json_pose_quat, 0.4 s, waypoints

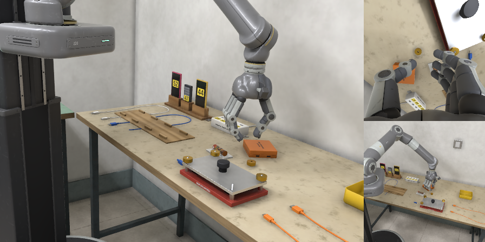R 582 232 113, -1 0 -100, -83 -55 1, 39, tips 0 -32 175, 30 30 178, 0 30 178, -30 30 178. Base. Camera 874 -800 458, -42 86 -30, 89 46 5
{"arm": {"position": [0.582, 0.232, 0.113], "rotation": [0.002, 0.881, -0.473, -0.002], "gripper": 0.039, "thumb": [0.000, -0.032, 0.175], "index": [0.030, 0.030, 0.178], "middle": [0.000, 0.030, 0.178], "ring": [-0.030, 0.030, 0.178]}, "base": [0.000, 0.000, 0.000]}

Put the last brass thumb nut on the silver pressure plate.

{"arm": {"position": [0.598, 0.249, 0.072], "rotation": [-0.002, 0.918, -0.396, 0.000], "middle": [0.000, 0.031, 0.178]}}
